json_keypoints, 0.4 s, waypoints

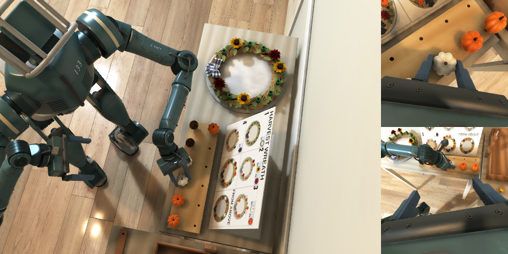R 357 -120 1126, 47 60 -65, 80 -59 3, 110. L 560 74 839, 57 -18 -80, -31 -95 0, 44. Base. Camera 854 -151 2336, -26 25 -93, 73 69 -2
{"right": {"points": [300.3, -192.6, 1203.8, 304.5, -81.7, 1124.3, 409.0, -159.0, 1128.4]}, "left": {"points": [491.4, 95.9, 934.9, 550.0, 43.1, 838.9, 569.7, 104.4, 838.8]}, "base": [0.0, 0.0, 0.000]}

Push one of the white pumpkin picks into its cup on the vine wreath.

{"right": {"points": [300.2, -192.7, 1204.2, 304.4, -81.9, 1124.7, 408.9, -159.1, 1128.8]}, "left": {"points": [480.6, 117.2, 1004.2, 541.6, 69.0, 908.2, 557.9, 124.7, 908.1]}}
